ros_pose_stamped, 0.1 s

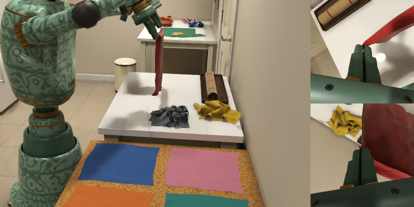R 564 -103 1152, 50 2 -87, -62 70 -35, 2. L 559 143 1154, 51 0 -86, -61 -71 -36, 2. Base. Camera 706 -1587 1461, -8 92 -38, 99 10 2
right_pose: {position: {x: 0.5639, y: -0.1028, z: 1.1519}, orientation: {x: -0.376, y: 0.889, z: -0.094, w: 0.242}}
right_gripper: {position: 0.0020}
left_pose: {position: {x: 0.5587, y: 0.1435, z: 1.1545}, orientation: {x: -0.891, y: 0.368, z: -0.245, w: 0.099}}
left_gripper: {position: 0.0019}
base: {forward: 0.0000, left: 0.0000, turn_left: 0.000}

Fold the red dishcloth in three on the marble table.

right_pose: {position: {x: 0.5653, y: -0.1044, z: 1.1509}, orientation: {x: -0.373, y: 0.891, z: -0.100, w: 0.239}}
right_gripper: {position: 0.0000}
left_pose: {position: {x: 0.5600, y: 0.1484, z: 1.1533}, orientation: {x: -0.892, y: 0.366, z: -0.242, w: 0.105}}
left_gripper: {position: 0.0040}
base: {forward: 0.0138, left: 0.0118, turn_left: 0.002}
